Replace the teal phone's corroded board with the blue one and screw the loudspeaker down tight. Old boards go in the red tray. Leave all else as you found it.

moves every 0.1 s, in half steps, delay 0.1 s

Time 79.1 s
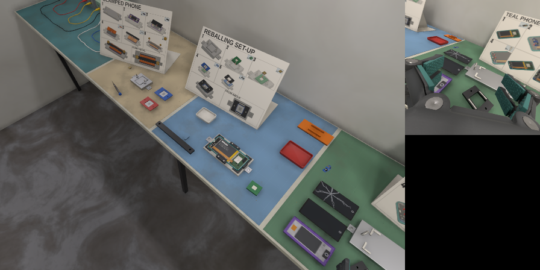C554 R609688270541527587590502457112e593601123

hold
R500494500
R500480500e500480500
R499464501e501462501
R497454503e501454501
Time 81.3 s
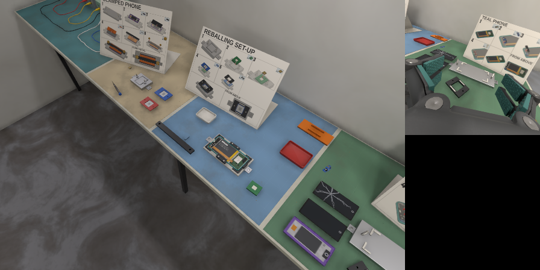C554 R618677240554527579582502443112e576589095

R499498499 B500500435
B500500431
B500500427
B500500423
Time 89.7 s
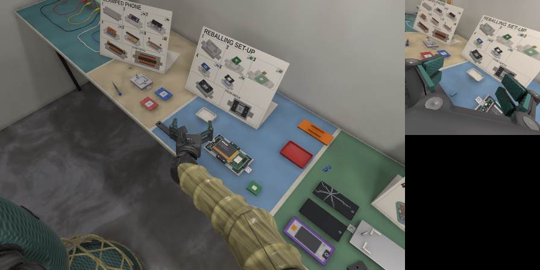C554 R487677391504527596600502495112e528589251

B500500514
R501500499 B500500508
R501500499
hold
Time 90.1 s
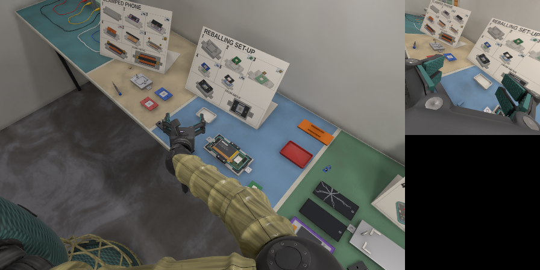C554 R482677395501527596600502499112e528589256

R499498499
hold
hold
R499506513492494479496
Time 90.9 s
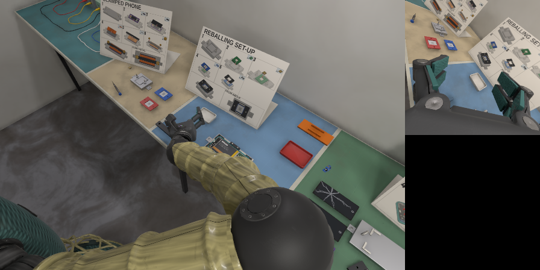C554 R482681403501541591591462517092e519574272

R492524550472460428493e433436593
R484518553473456429500e429440592
R477516555475454430492e419444597
R468512555478450436500
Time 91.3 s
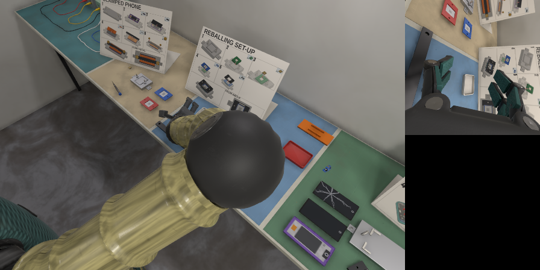C554 R479686415500559581549430551077e504562292

R463508555479446440492
R456504557482444440500
R447502560483440441492
R435502562486436444500
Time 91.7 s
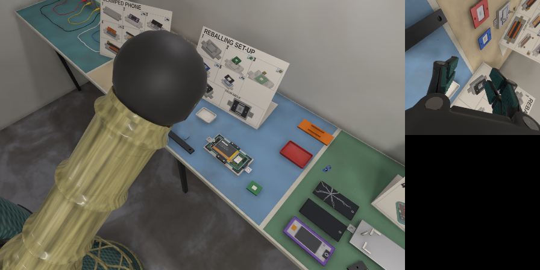C554 R469687427496570571489429570060e480551314

R426500565491432448492
R415496566494430451500
R406494566498430455493
R398496566503430459500
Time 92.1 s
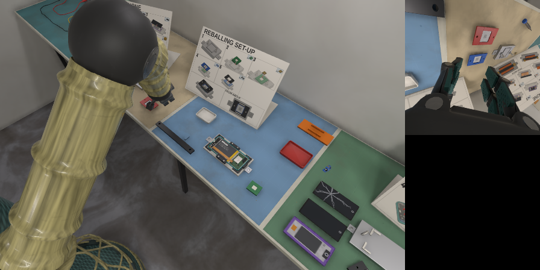C554 R451687442489577563431448551044e467552327

R396498562506430462494
R393500560508434464500
R392500555510438468494
R389502553513440474500
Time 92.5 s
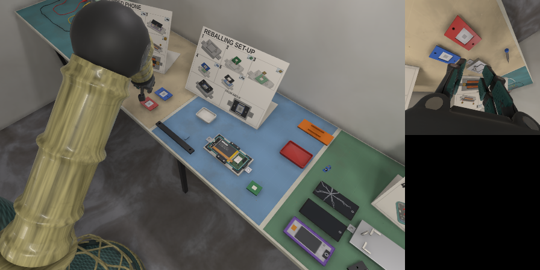C554 R428687455480578559405471506031e463559337

R390504551516442477495
R392506550518444478500e509560546
R389506550518446478496e510566548
R400516547518452481500e503570549
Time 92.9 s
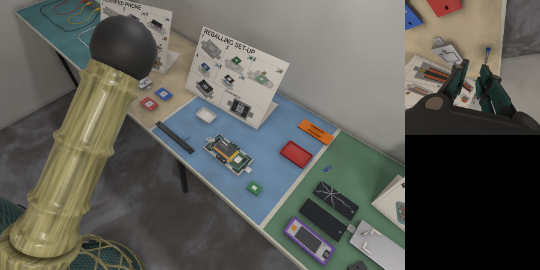C554 R403688466469576557408490463022e464571348

R418530542516462485500e495568550
R446546532510478493500e486556544
R474550522e480538533
R492534512503500503500e487520518
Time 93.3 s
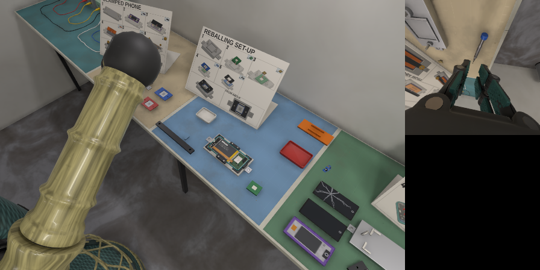C554 R391697474465575556416500446022e461584357

R499512504
R500500500
R499500499500500500500
hold
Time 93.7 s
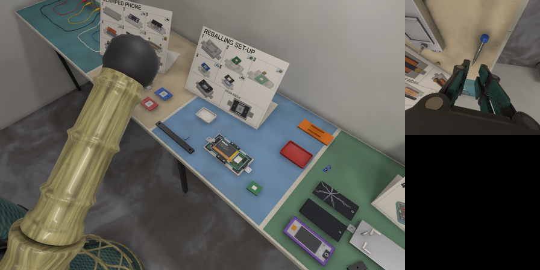C554 R391699474464574557416500446022e460584358

R501500499
R501500499
R499512504
R493524510
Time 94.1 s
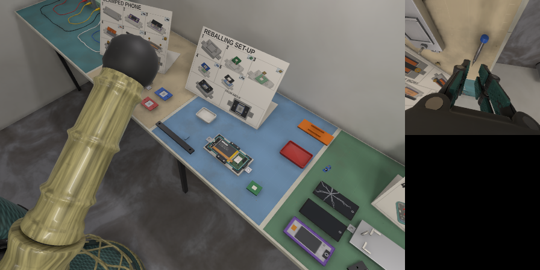C554 R391699474464574557416500446022e460585358

R491532513500498500500
R491528510
R495518506
hold
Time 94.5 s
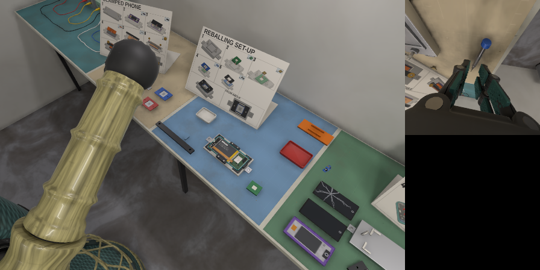C554 R389705477463574556416500445022e459590362

hold
hold
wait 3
R497498500
hold
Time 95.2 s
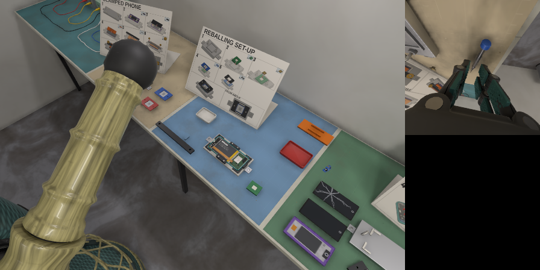C554 R389705477464574556416500445022e458590362

hold
hold
R500502500
R500504500
R500506500
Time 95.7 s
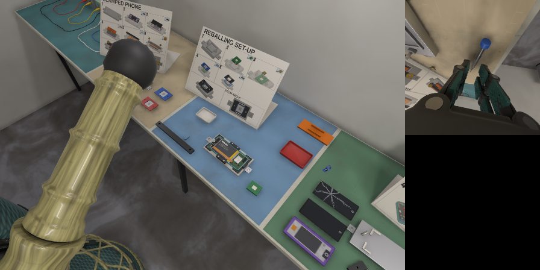C554 R389706477464574556416500445022e458590362

R500506500
R500506500
R500506500
R500506500
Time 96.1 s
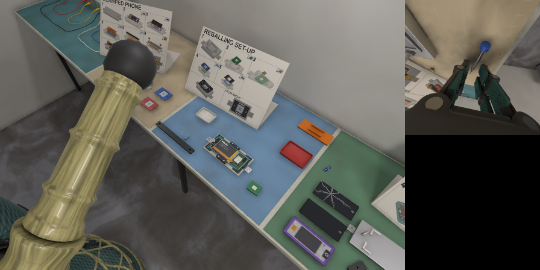C554 R389707477464574556416500445022e458591362

R500506500
R500500500
hold
hold
hold
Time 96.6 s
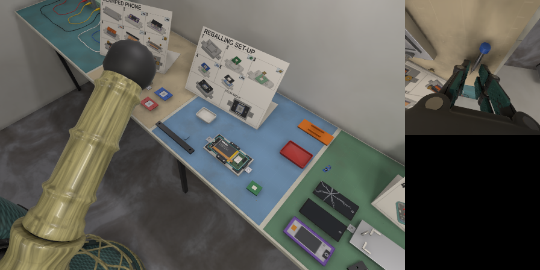C554 R389707477464574556416500445022e458591362

hold
hold
R499500499500500500490
R497500500500500500485
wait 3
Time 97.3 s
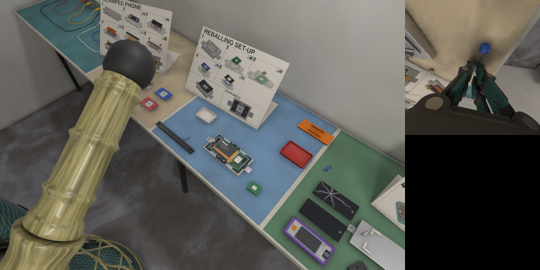C554 R388707477464574556416500445008e457590362

R500500500500500500497
hold
hold
hold
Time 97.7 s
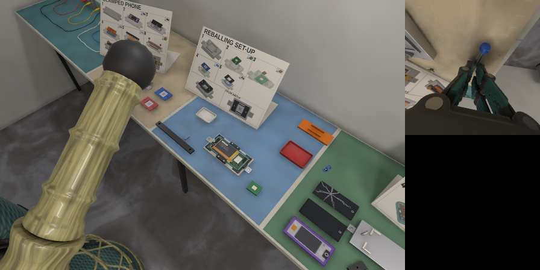C554 R388707477464574556416500445008e457591362

hold
R501500499
hold
hold
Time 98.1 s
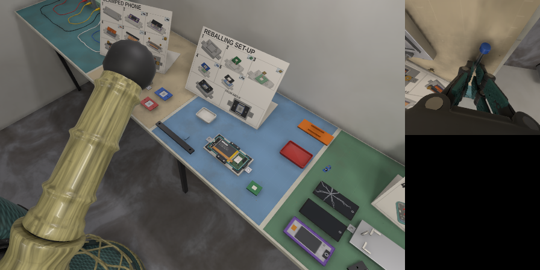C554 R389707477463574556416500445008e458590362

hold
hold
R500468500
R503436500
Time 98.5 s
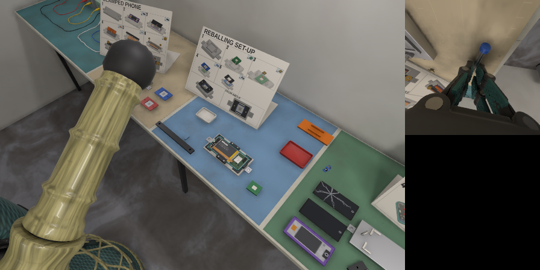C554 R389707477463574556416500445008e458590362

R514418491501496493500
R530426476499492483500
R561448458500486467500
R587474438500480453500e497422451
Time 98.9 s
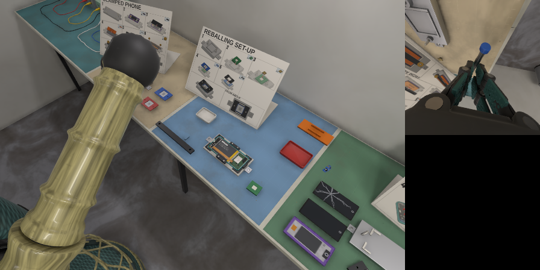C554 R394691473468577555419508442008e462577353

R602488428499476445500e492424449
R606494426496474445500e488428451
R607496425494472445500e485436454
R607494425489472444500e483442457
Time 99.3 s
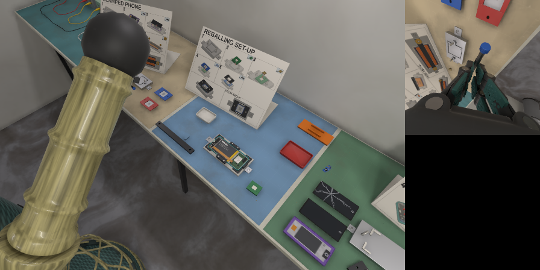C554 R416689458490586551439536429008e459562342

R607494425486474444500e480448460
R606494426486472444500e476452464
R606496426482472446500e475456468
R607494425481472447500e472460471
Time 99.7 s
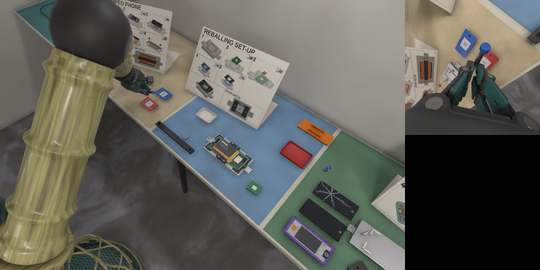C554 R439687442516588544474547416008e455551334

R607494425478474447500e468466476
R607494425475474447500e464470483
R606494426474474449500e460474490
R607494425471474449500e456478495
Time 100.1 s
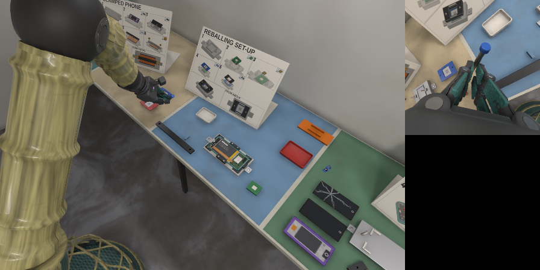C554 R462686426541584536508536407008e448544329

R606494423470476450500e455486502
R600498429470480453500e458494510
R580520443474484463500e467512530
R554546462481490474500e481530545
